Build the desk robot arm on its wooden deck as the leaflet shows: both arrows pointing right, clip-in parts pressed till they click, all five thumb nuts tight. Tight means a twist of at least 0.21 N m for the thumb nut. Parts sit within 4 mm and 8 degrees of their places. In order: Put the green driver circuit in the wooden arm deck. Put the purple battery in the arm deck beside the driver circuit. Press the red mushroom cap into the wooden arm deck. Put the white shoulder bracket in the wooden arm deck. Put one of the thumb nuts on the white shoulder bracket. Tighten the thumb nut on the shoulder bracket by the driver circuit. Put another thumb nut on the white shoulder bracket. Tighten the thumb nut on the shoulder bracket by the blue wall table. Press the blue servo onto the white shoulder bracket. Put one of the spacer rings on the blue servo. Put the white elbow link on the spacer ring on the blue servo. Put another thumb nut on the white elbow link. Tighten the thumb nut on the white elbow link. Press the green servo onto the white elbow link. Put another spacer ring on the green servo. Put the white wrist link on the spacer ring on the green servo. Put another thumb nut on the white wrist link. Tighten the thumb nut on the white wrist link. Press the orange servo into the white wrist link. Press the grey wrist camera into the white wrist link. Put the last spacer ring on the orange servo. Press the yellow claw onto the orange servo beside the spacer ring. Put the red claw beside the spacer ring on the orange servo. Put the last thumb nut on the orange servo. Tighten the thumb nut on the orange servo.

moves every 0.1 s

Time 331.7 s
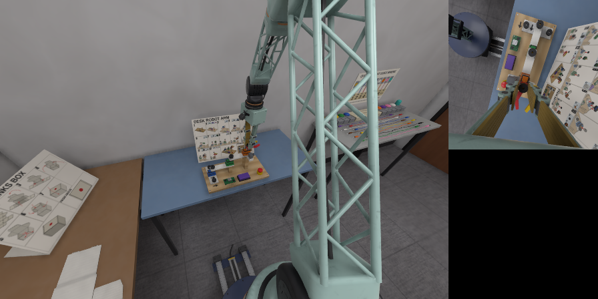C542 R539651433500600500461500592026e544476357

R500500500500540501500
R500500500500540501500
R500500500500541500500
R500500500500540500500
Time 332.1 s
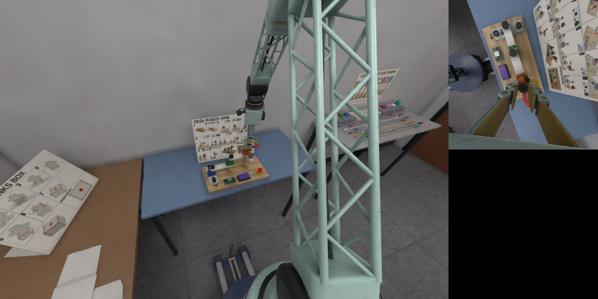C542 R539651433500600500520500598026e544476357

R500500500500540500500
R500500500500540500500
R500500500500540500500
R500500500500540500500
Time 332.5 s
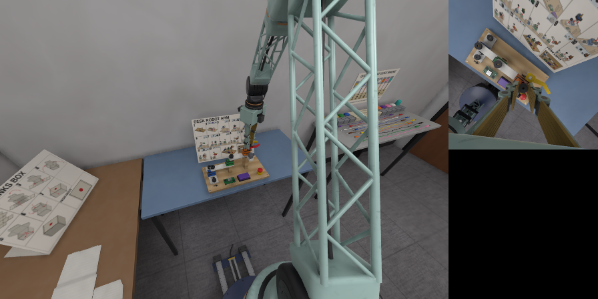C542 R539651433500600500572500569026e544476357

R500500500500540500500
R500500500500538500510
R500500500500524500500
hold
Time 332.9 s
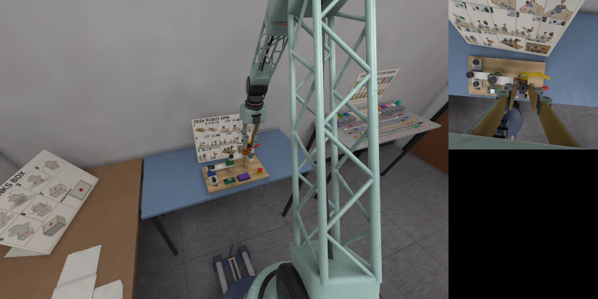C542 R539651433500600500597500525037e544476357

hold
hold
hold
R500500500500483500500
